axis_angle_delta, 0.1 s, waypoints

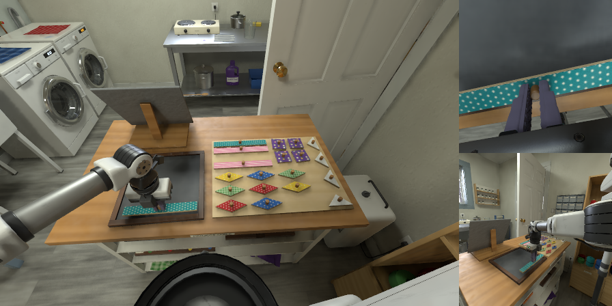R 581 111 870, 0 0 -100, -20 -98 0, 11. Base. Camera 246 -22 1430, 65 -19 -74, -28 -96 0

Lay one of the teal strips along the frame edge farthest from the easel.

position: 0.1 0.1 -1.0; rotation: -0.05 -0.40 -0.92 0.5; gripper: 0.0
base: 0.0 0.0 0.0
